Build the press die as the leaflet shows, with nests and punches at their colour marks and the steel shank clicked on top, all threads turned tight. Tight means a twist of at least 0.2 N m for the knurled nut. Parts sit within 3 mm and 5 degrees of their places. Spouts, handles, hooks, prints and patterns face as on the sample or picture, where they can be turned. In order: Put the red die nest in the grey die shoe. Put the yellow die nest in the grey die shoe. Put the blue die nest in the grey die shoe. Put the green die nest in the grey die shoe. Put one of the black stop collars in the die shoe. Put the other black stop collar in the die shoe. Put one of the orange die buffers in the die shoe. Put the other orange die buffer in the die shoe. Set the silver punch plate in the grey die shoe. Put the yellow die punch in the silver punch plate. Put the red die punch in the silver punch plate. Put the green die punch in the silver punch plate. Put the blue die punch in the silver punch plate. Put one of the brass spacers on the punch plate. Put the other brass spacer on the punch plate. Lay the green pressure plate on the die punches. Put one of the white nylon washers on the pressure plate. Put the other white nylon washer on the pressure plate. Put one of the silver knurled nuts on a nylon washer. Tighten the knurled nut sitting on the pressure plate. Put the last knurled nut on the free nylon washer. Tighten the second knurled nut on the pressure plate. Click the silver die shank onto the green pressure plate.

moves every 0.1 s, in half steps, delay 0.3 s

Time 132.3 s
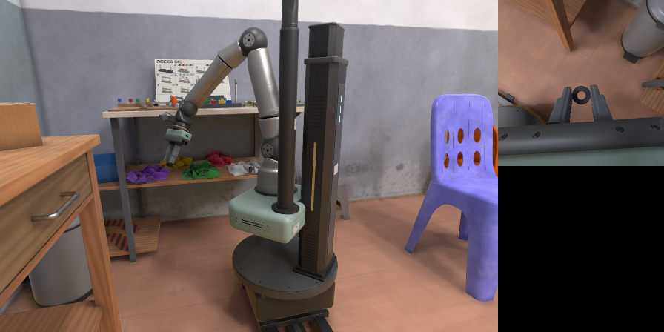C515 R420564516468587463425500566025e505455515

R500460500e500460500
R500462500e499460501
R500460500e500460500
R500460500e500460500
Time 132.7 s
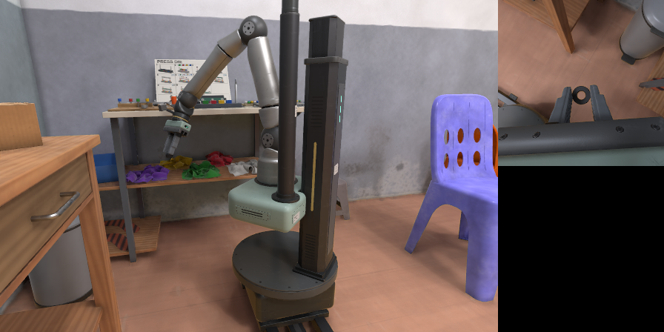C515 R420555516468587463425500566025e505446515

R500460500e500460500
R500462500e499460501
R500458500e500460500
R500460500e500460500
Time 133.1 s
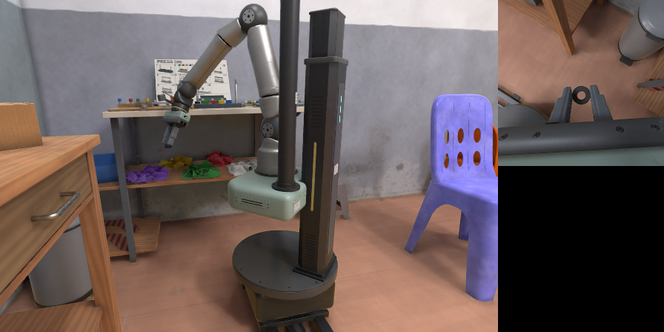C515 R420546516468587463425500566025e505437515

R500462500e500460500
R500462500e499460501
R500458500e500460500
R500460500e500460500
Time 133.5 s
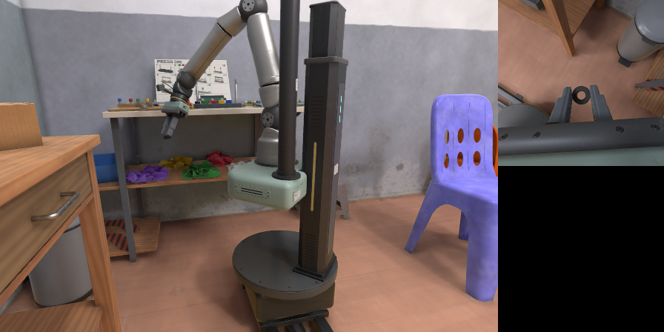C515 R420537516468587463425500566025e505428515

R500460500e500460500
R500462500e500460500
R500460500e500460500
R500458500e500460500
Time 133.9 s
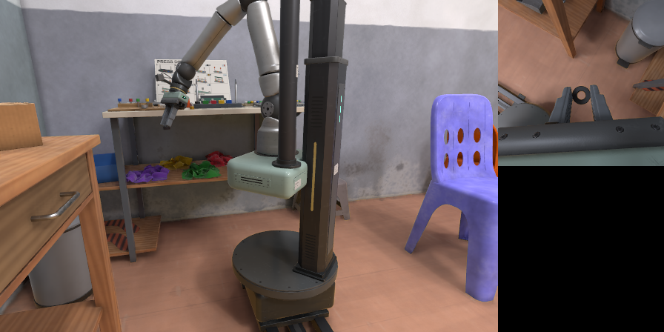C515 R420528516468587463425500566025e505419515

R500458500e500460500
R500460500e500460500
R500460500e500460500
R500462500e500460500
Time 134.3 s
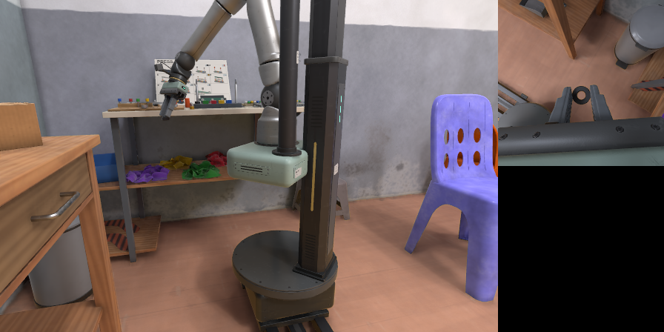C515 R420519516468587463425500566025e505410515

R500462500e500460500
R500460500e500460500
R500458500e500460500
R500460500e500460500
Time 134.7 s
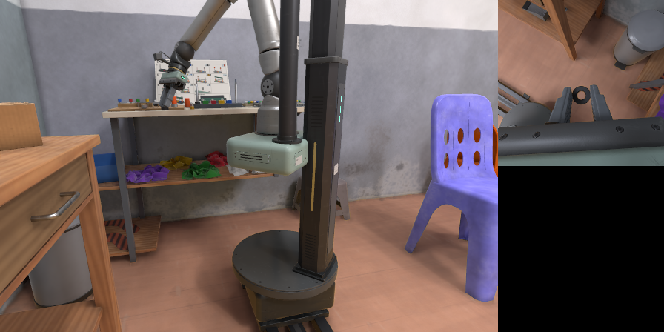C515 R420510516468587463425500566025e505401515

R500462500e500460500
R500464500e499462501
R500468500e496462504
R500476500e494468506
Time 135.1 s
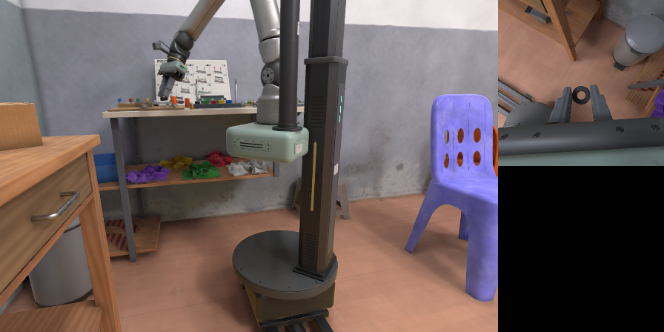C515 R420501516468587463425500566025e505392515

R500484500e497478503
R500490500e500488500
hold
hold
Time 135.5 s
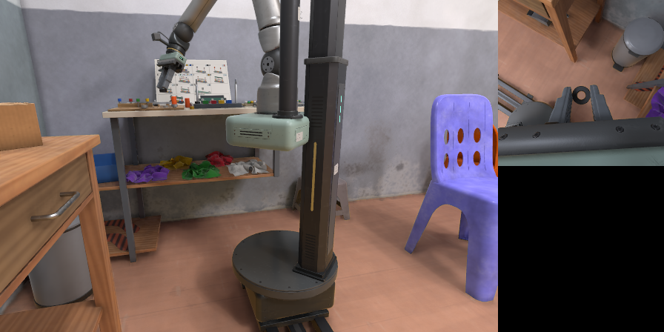C515 R420495516468587463425500566025e504385516

R500498500
hold
hold
R500488500
R501478504
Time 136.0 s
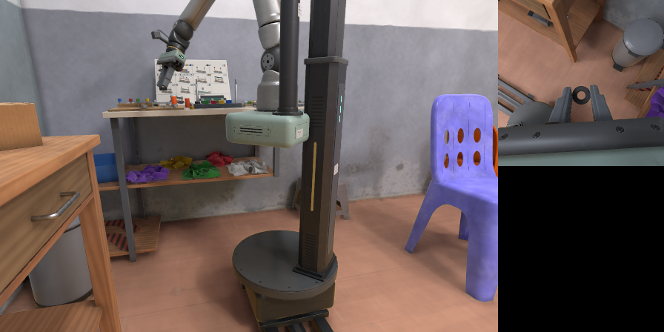C515 R420494516468587463425500566025e504384516

R512468520500506500500
R524462538500514500500
R537464559500520500500
R546470576500522500500
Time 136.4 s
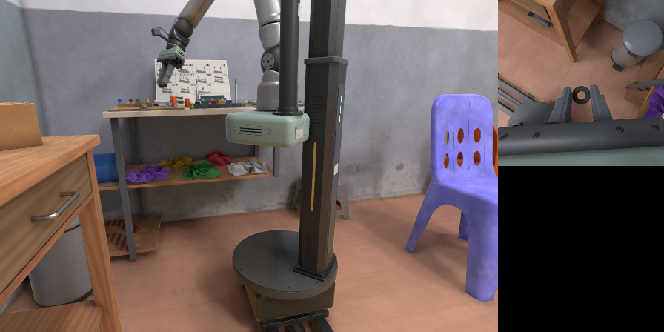C515 R421490518468587464426500567025e507383514

R553476586500522500500
R556482588501524499500
R555488590501524499500
R555488590500524500500
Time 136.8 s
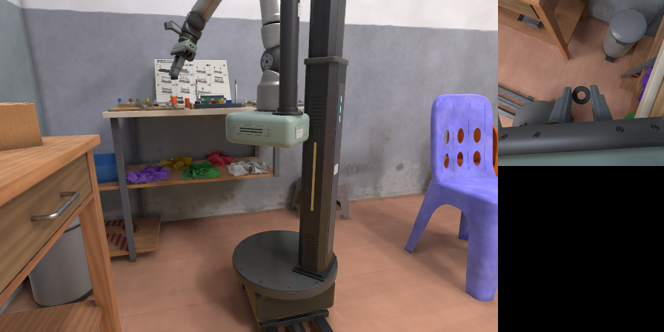C515 R431483534462587470438500578025e516382509

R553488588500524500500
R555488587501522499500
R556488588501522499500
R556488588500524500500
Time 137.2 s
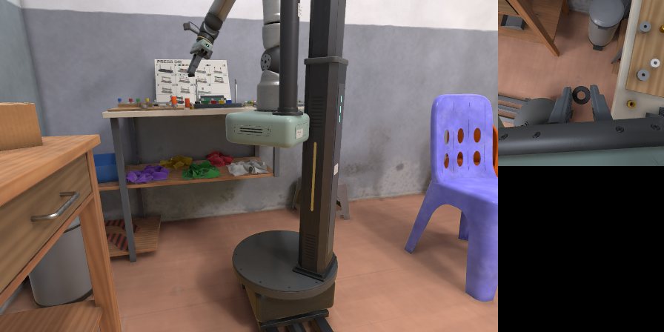C515 R443480554457587477454500589025e519381509

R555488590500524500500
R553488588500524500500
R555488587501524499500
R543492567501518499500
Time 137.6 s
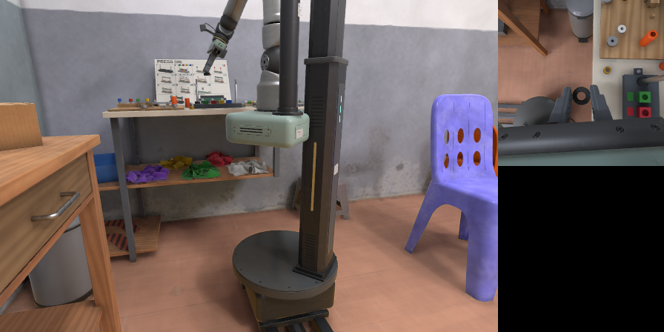C515 R456478574454587486471500596009e520382513

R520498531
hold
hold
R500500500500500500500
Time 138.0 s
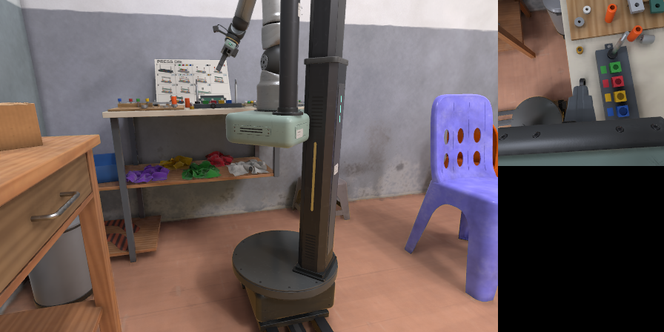C515 R465476588453588492483500599000e519382517

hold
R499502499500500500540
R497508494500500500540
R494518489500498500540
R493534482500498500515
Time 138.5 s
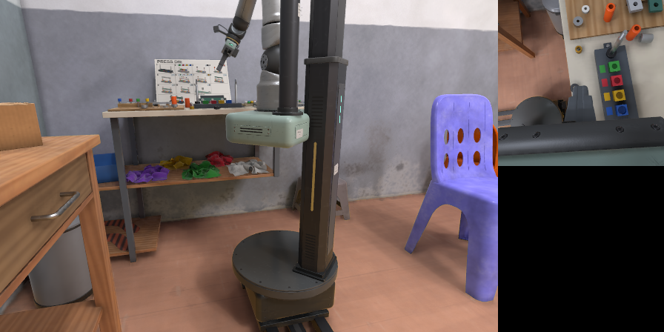C515 R465476588453588492483500599000e519382517

R490552479500496500500
R491570480500496500500
R493582485500496500500
R496588487500494500500
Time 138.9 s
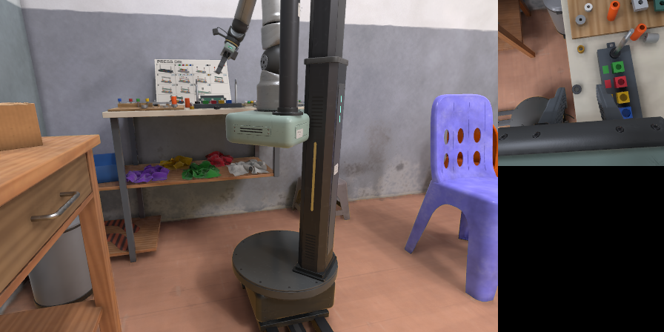C515 R464482585453588491482500598043e518383519

R497584492500494500500
R499568496
R500550497500498500500
R500534497
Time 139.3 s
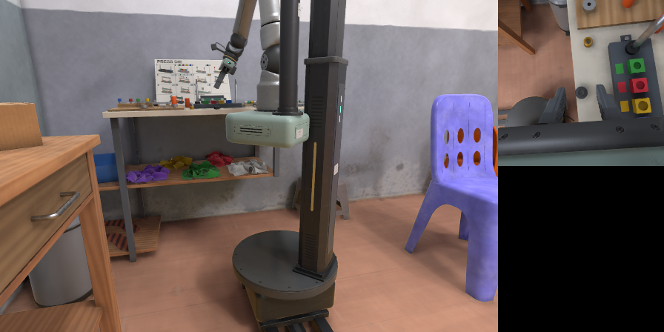C515 R462500581453588489478500597043e513386529

R500520500500498500500
hold
hold
hold
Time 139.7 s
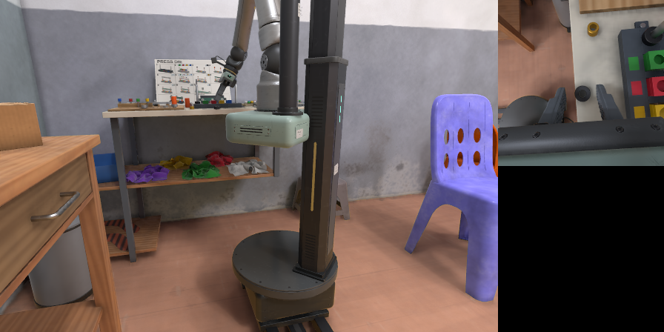C515 R462511581453588488476500597043e510388536

hold
hold
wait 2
R500506503
R500512503
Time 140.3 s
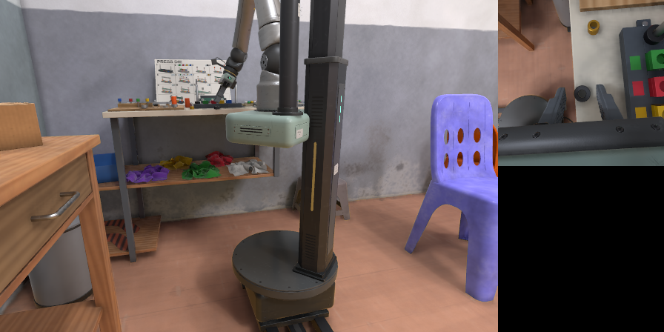C515 R462511581453588488476500597043e510389536

R499520501501502501500
R500526500
R500524500500500500500
R500516500
R500508500
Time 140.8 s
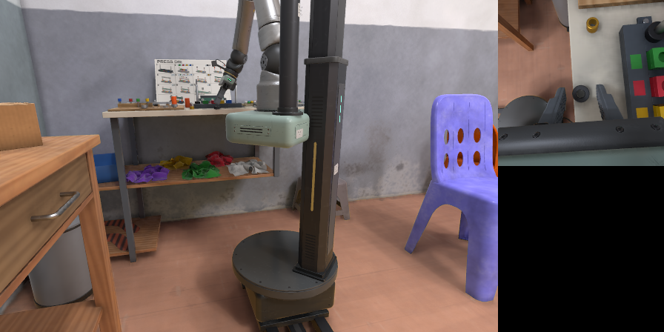C515 R462514581453587489476499597043e509390539

hold
hold
R500500500500500500460
R500500500500500500460
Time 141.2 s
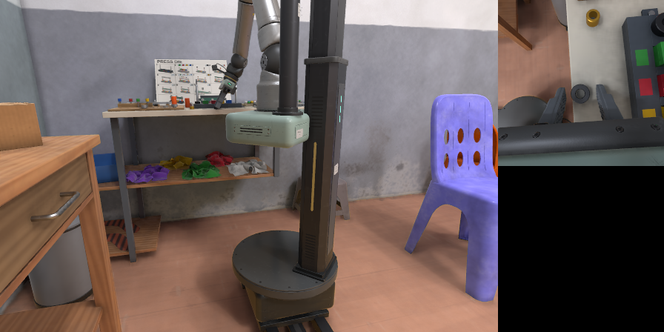C515 R462518581453587489476500597043e509391541

R500500500500500500469
hold
hold
hold
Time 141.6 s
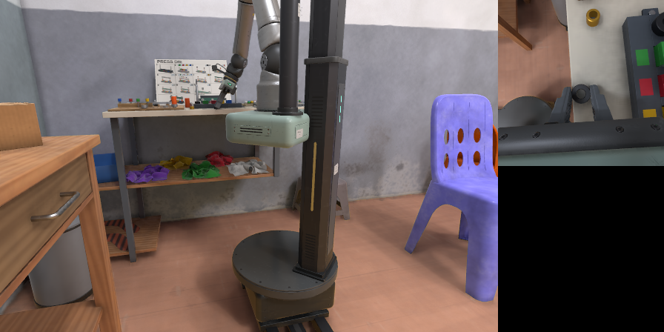C515 R462518581453587489476500597026e509391541

R500490500
R501478501
R503460506
R507444513
R517432528
R526426542
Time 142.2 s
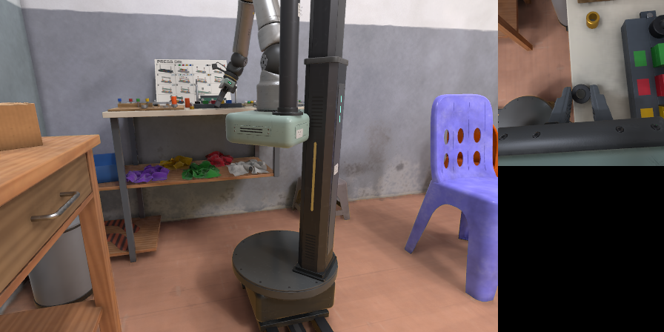C515 R462514582453587489476500597026e510389537

R532424553
R536428560
R539436566
R539440569
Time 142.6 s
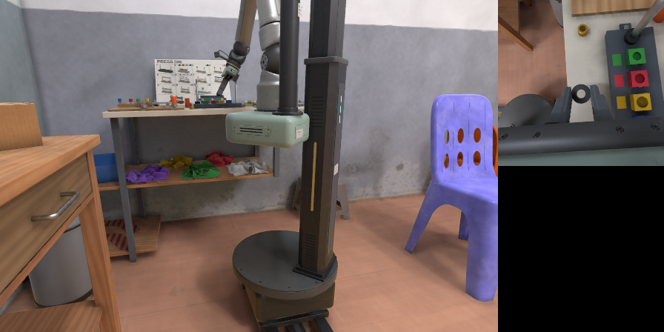C515 R467498589453587489476500597026e514386531

R539444569
R542450569500502500500
R536466560
R530486549
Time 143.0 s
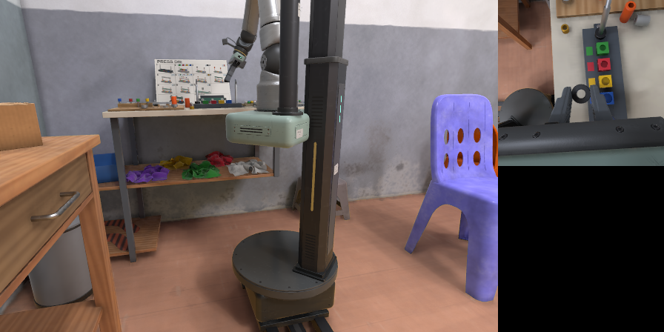C515 R475484604453587489476500597026e516387534

R516504530
R504514510
R500512500
hold
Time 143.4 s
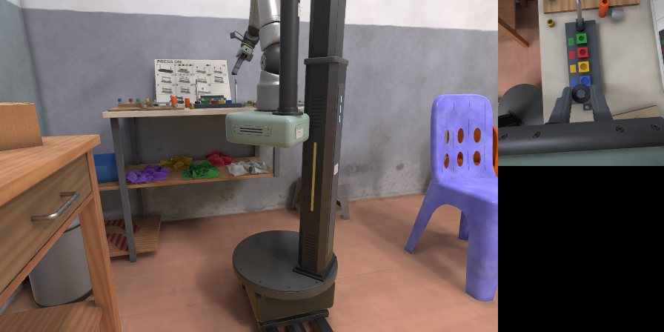C515 R483478616453587489477500597026e516390540

R500500500
hold
hold
R499506499
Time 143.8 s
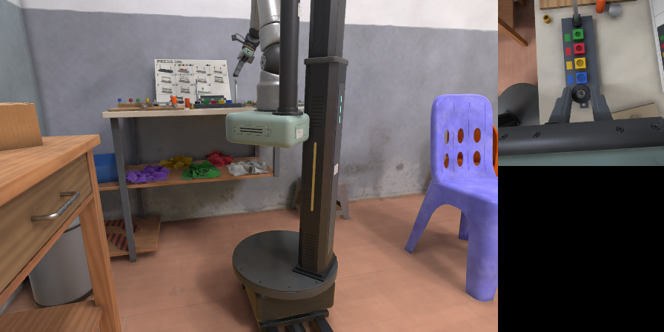C515 R483480616453587489477500597026e516390541

R499514499499500501500
R500516500
R500516500
R500522500
R500528500
R500532500
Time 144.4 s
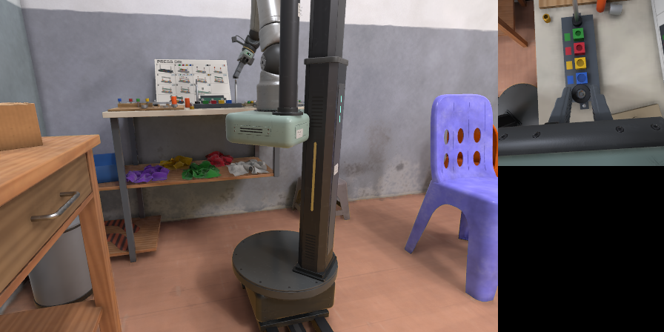C515 R483483616452587488477500597026e515391543

R500534500
R500540500
R500548500
R500556500
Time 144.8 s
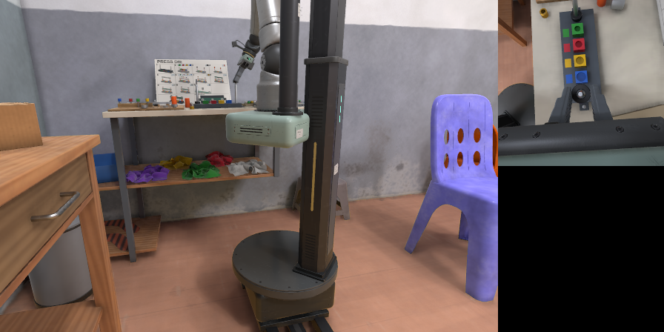C515 R483489616452587488477500597026e515392546

R500560500
R500560500e503518531
R500556500
R500540500
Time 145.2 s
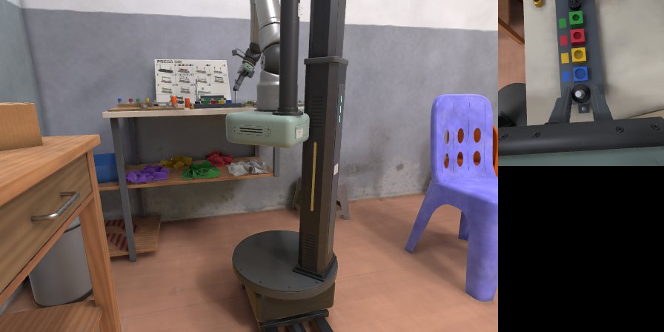C515 R483501616452587488477500597026e514396552

R500524500
R500512500
hold
hold
